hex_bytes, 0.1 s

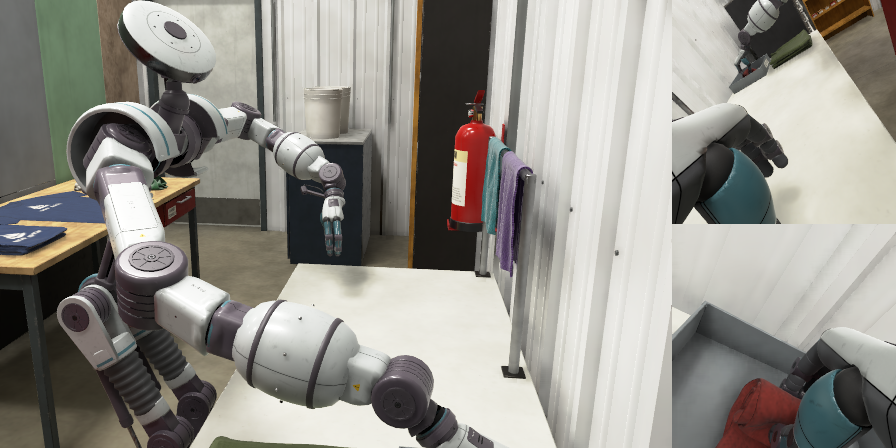R 243 662 748, 13 99 -5, 94 -14 -33, 15, tips 22 43 152, 30 77 154, 6 79 154. L -14 579 1852, 2 98 -17, -12 18 98, 76, tips 21 -10 153, 30 -106 155, 6 -106 154. Base. Camera 1502, 0 26 97, 100 0 0

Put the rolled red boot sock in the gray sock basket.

8017E77F0754807803FF68008008007FF7F28008008008008008008008008008005B9800800800800800800800800800800800800
